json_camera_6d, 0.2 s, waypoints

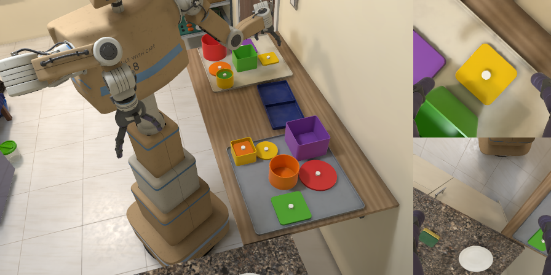R -202 8 1067, 9 67 74, 74 -54 40, 126, tips 0 -74 146, 0 74 147. L 324 -512 1868, 28 39 88, 84 35 -42, 111, tips 0 65 147, 0 -63 147. Base. Camera 2095, -9 -67 -74
{"right": {"position": [-0.202, 0.008, 1.067], "rotation": [-0.667, -0.514, 0.540, 0.740, -0.542, 0.399], "gripper": 0.126, "thumb": [0.000, -0.074, 0.146], "index": [0.000, 0.074, 0.147]}, "left": {"position": [0.324, -0.512, 1.868], "rotation": [0.468, -0.854, 0.228, 0.840, 0.349, -0.416], "gripper": 0.111, "thumb": [0.000, 0.065, 0.147], "index": [0.000, -0.063, 0.147]}, "base": [0.000, 0.000, 0.000]}

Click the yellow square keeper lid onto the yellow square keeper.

{"right": {"position": [-0.202, 0.008, 1.067], "rotation": [-0.667, -0.514, 0.540, 0.740, -0.541, 0.399], "gripper": 0.126, "thumb": [0.000, -0.074, 0.146], "index": [0.000, 0.074, 0.147]}, "left": {"position": [0.328, -0.500, 1.880], "rotation": [0.456, -0.862, 0.220, 0.845, 0.342, -0.412], "gripper": 0.096, "thumb": [0.000, 0.058, 0.146], "index": [0.000, -0.053, 0.147]}, "base": [0.000, 0.000, 0.000]}
